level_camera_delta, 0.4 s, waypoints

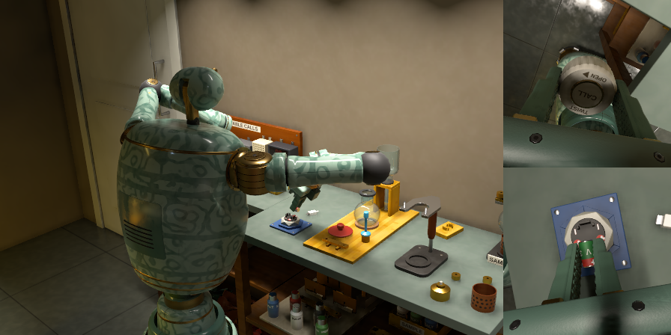R 105 845 1768, -37 87 34, 69 0 73, 14. L -145 803 1943, -1 100 0, 86 1 -52, 52. Base. Camera 929, -2 37 93, 100 5 0

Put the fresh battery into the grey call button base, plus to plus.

R497502503500500500486 L500500500500500500490
